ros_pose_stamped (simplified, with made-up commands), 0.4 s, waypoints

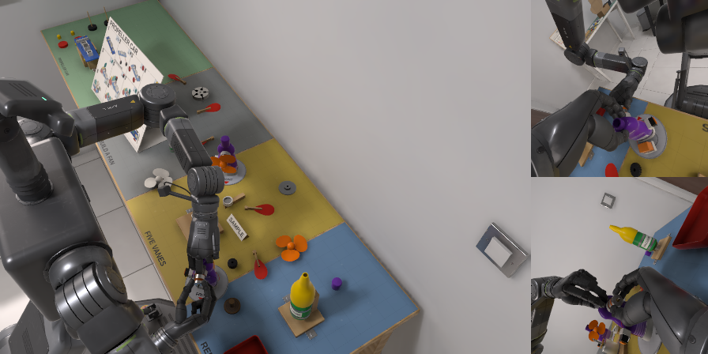R 225 -150 101, 58 75 32, 79 -62 1, 17, tips 15 31 124, 24 62 125, 7 63 125, -10 43 56, -22 42 51. L 257 -109 133, 0 -1 -100, 59 81 0, 21, tips 14 -28 124, 23 -63 125, 7 -64 124, -10 -43 56, -22 -42 51. Base. Camera 97 -693 1168, 33 55 -77, 86 -51 0
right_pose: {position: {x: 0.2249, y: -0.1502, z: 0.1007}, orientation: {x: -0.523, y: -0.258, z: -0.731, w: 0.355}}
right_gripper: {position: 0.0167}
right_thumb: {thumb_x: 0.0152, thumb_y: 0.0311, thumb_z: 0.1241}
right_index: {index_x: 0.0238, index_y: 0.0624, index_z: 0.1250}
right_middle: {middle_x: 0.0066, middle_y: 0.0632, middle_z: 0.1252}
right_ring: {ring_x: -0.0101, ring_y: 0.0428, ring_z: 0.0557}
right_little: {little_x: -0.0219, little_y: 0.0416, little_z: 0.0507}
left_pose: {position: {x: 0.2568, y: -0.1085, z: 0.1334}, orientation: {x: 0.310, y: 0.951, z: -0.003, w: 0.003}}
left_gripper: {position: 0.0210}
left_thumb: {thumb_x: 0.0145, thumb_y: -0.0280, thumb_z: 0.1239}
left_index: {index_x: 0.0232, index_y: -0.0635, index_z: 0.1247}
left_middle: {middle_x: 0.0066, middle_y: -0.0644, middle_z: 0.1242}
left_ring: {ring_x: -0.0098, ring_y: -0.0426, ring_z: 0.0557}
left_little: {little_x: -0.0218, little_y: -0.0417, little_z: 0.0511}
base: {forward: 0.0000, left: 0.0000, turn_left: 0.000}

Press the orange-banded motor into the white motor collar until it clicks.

right_pose: {position: {x: 0.2216, y: -0.1531, z: 0.1022}, orientation: {x: -0.521, y: -0.258, z: -0.731, w: 0.356}}
right_gripper: {position: 0.0021}
right_thumb: {thumb_x: 0.0177, thumb_y: 0.0466, thumb_z: 0.1198}
right_index: {index_x: 0.0221, index_y: 0.0541, index_z: 0.1222}
right_middle: {middle_x: 0.0062, middle_y: 0.0547, middle_z: 0.1223}
right_ring: {ring_x: -0.0102, ring_y: 0.0430, ring_z: 0.0555}
right_little: {little_x: -0.0214, little_y: 0.0417, little_z: 0.0507}
left_pose: {position: {x: 0.2567, y: -0.1079, z: 0.1231}, orientation: {x: 0.312, y: 0.950, z: -0.002, w: 0.001}}
left_gripper: {position: 0.0063}
left_thumb: {thumb_x: 0.0187, thumb_y: -0.0612, thumb_z: 0.1108}
left_index: {index_x: 0.0212, index_y: -0.0498, index_z: 0.1203}
left_middle: {middle_x: 0.0057, middle_y: -0.0498, middle_z: 0.1183}
left_ring: {ring_x: -0.0099, ring_y: -0.0428, ring_z: 0.0553}
left_little: {little_x: -0.0215, little_y: -0.0417, little_z: 0.0512}
base: {forward: 0.0002, left: 0.0001, turn_left: 0.000}
